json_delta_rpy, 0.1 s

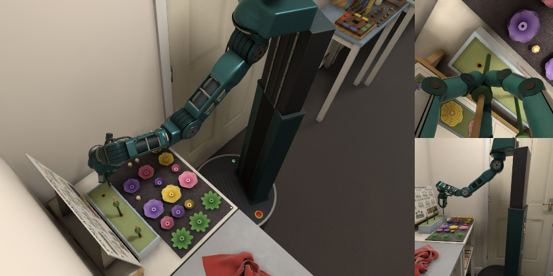R 640 104 177, 11 -6 -99, -59 80 -12, 3, tips 0 -9 152, 8 5 152, -9 5 152. Base. Camera 535 765 1249, -23 -53 -81, -94 34 5

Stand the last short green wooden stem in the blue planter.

{"arm": {"position": {"x": 6.8, "y": 7.6, "z": -1.2}, "rotation": {"roll": -0.3, "pitch": 0.1, "yaw": 1.5}, "grip": 0.00}}
